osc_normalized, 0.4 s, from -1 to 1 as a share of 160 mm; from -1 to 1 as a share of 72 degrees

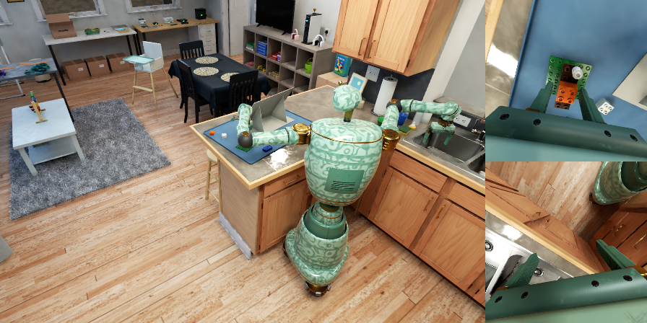R 207 -567 181, 0 0 -100, 0 100 0, 110. L 271 577 69, -1 -1 -100, 88 -48 -1, 50. Base. Camera -1340 400 1098, 79 10 -60, 12 -99 0

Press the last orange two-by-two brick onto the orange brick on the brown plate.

[0.000, 0.000, 0.000, 0.000, 0.000, 0.000, -1.00, -0.003, -0.003, 0.091, 0.000, 0.000, 0.000, 0.10, 0.000, 0.000, 0.000]
